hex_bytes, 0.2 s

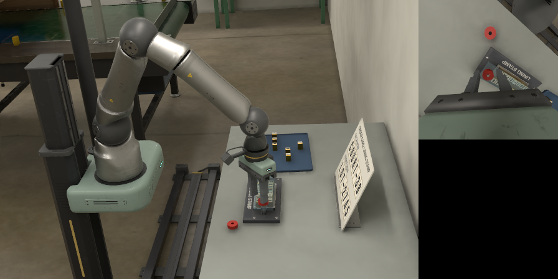R 54 897 1374, 0 100 0, -52 0 85, 38. Base. Camera 977, -4 46 89, 100 9 0

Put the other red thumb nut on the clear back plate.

93882C7CE8038016799B2800800800
